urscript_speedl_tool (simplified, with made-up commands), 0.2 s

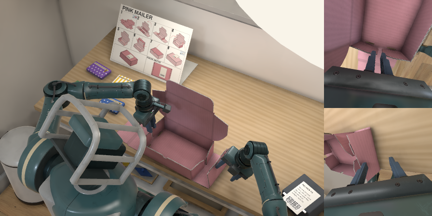R 157 1519 1072, -40 88 25, 73 47 -49, 59. L -111 1509 1279, 9 100 2, -56 7 -83, 14. Base. Camera 2340, -3 74 67, 100 5 0

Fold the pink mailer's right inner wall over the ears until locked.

right: speedl(in_tool([-0.001, -0.054, 0.061, 1.63, -0.01, -0.03]), a=5)
right: rq_move(119)
left: speedl(in_tool([0.000, 0.000, 0.000, 0.00, 0.00, 0.00]), a=5)
left: rq_move(219)
set_base([0.000, 0.000, 0.00])
